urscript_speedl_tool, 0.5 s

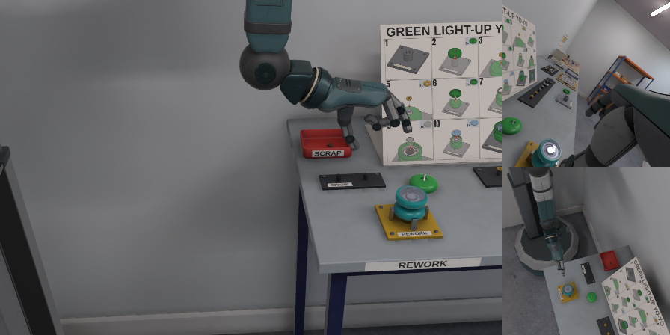R 206 437 789, 43 90 11, 90 -41 -13, 51, tips 15 2 125, 15 92 126, 7 44 74. Camera 627, -1 53 85, 100 2 0

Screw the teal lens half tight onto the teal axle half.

halt
